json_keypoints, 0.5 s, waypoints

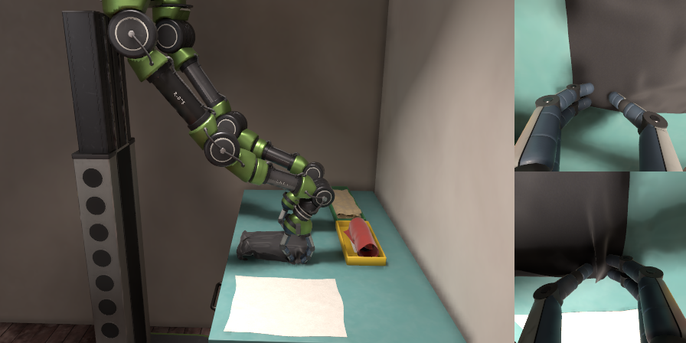R 525 -104 817, 2 0 -100, 100 1 2, 19, tips 0 -19 145, 12 16 147, -12 18 146. L 518 105 817, 2 0 -100, -100 0 -2, 22, tips 0 21 146, 12 -17 147, -12 -20 146. Base. Camera 469 -1394 1491, -6 96 -28, 100 6 -1
{"right": {"points": [522.7, -103.7, 937.2, 505.3, -103.7, 816.9, 544.4, -103.4, 817.6], "thumb": [0.0, -19.3, 145.1], "index": [11.5, 16.3, 146.9], "middle": [-11.5, 17.7, 146.4]}, "left": {"points": [515.9, 105.0, 937.5, 496.9, 105.0, 817.1, 539.3, 105.1, 817.9], "thumb": [0.0, 20.9, 145.8], "index": [11.5, -17.4, 146.5], "middle": [-11.5, -19.9, 146.3]}, "base": [0.0, 0.0, 0.000]}

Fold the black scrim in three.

{"right": {"points": [517.3, -103.9, 934.3, 507.1, -103.7, 814.1, 532.0, -103.5, 814.5], "thumb": [0.0, -12.1, 145.5], "index": [11.5, 7.5, 146.2], "middle": [-11.5, 9.9, 146.3]}, "left": {"points": [510.1, 105.1, 935.2, 500.4, 105.2, 814.9, 525.2, 105.3, 815.5], "thumb": [0.0, 10.7, 145.8], "index": [11.5, -8.2, 146.6], "middle": [-11.5, -12.5, 146.3]}}
